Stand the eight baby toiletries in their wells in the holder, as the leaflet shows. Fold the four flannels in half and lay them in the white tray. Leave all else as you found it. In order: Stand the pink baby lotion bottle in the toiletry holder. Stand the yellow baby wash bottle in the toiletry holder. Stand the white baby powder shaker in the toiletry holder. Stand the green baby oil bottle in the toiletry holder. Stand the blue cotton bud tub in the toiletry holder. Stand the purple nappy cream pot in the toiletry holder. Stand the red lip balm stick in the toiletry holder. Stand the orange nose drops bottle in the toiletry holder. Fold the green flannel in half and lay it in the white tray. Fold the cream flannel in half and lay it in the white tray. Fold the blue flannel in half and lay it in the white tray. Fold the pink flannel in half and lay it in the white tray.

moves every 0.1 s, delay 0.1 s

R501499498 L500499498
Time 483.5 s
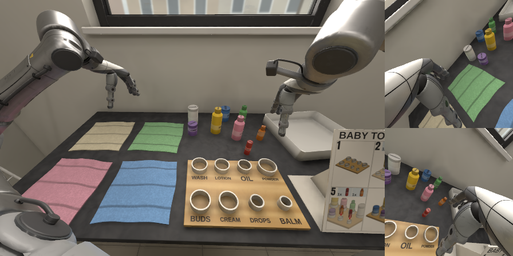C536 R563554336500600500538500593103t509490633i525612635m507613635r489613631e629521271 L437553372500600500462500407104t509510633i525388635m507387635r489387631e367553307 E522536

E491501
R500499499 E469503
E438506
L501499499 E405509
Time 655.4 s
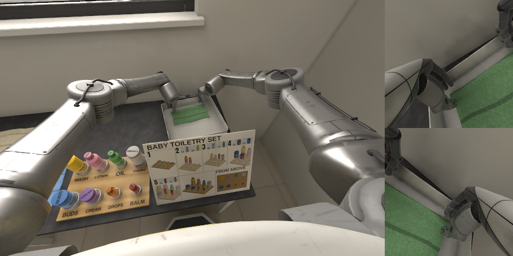C552 R516654424500600500472500596029t515528634i525574636m507574636r489574631e573562339 L470653411500600500528500404030t515472634i525427635m506426635r489426632e428563323 E492552

R503471485 L503471486
R506467476 L506467476
R509466467 L509466468
R510465463 L510466464
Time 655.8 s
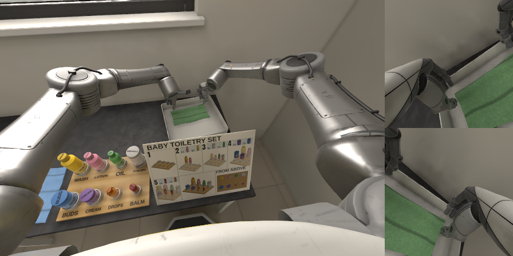C552 R518641417500600501472499596030t515528634i525574636m507574636r489575631e583547338 L472641403500600501528501404030t515472634i525426635m506426635r489426632e420551323 E492552

R509467464 L509467465
R508472469 L508472469499500500500
R506478474 L507478475
R504484481 L505484482
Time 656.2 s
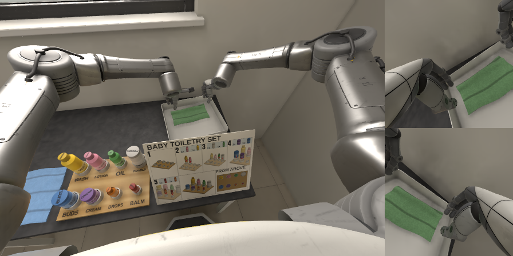C552 R522627402500600501472499596030t515528634i525574636m507574636r489575631e594536335 L476627389500600501528501404030t515472634i525426635m506426635r489426632e414541323 E492552

R502489488 L502490488
R501494494499500499500 L501495494
L500498497
hold
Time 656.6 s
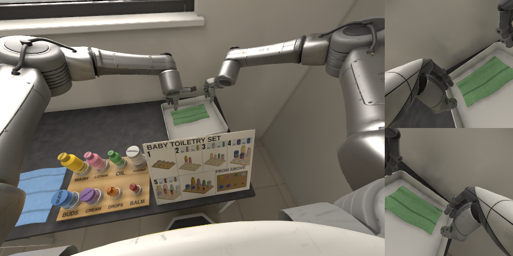C552 R523625399500600500472500596030t515528634i525574636m507574636r489575631e596533333 L477625386500600500528500404030t515472634i525426635m506426635r489426632e413539323 E492552

R499499498
hold
hold
R498499498 L499499499
R498499498
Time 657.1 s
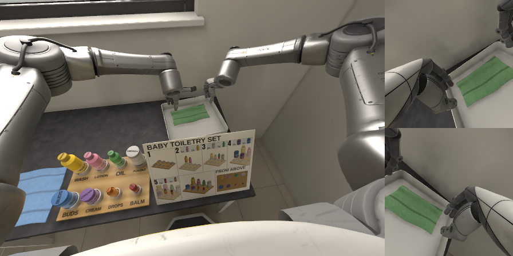C552 R523625399500600500472500596030t515528634i525574636m507574636r489575631e596533333 L477625386500600500528500404030t515472634i525426635m506426635r489426632e413538323 E492552

hold
hold
E506497
E526489
E556477
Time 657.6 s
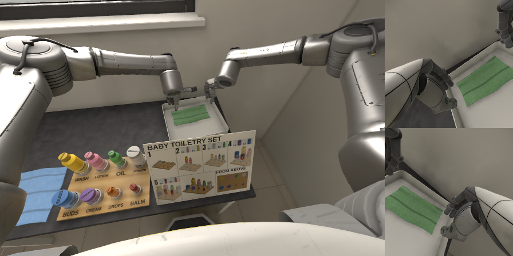C551 R528625398500600500475500597030t515528634i525574636m507574636r489575631e599533330 L482625386500600500525500403030t515472634i525426635m506426635r489426632e416539325 E494551

E589463
E618451
E639443
L498499499 E649439
